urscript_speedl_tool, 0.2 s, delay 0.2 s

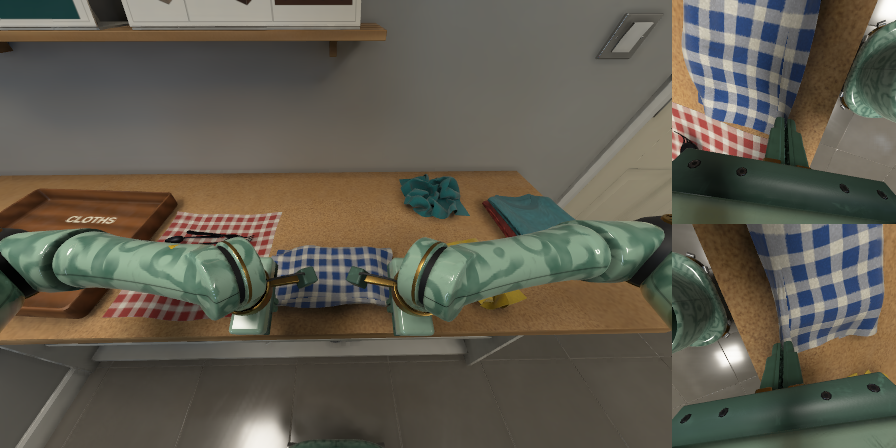R 111 423 190, -2 96 27, 1 -27 96, 2. L -126 424 192, 0 96 27, 0 27 -96, 2. Base. Head 0 46. Camera 1267, 0 72 70, 100 0 0

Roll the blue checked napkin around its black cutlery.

speedl(in_tool([0.000, 0.000, 0.000, 0.00, 0.00, 0.00]), a=5) # right
rq_move(222) # right
speedl(in_tool([0.000, 0.000, 0.000, 0.00, 0.00, 0.00]), a=5) # left
rq_move(222) # left
set_base([0.000, 0.000, 0.00])
set_head([0.00, 0.00])
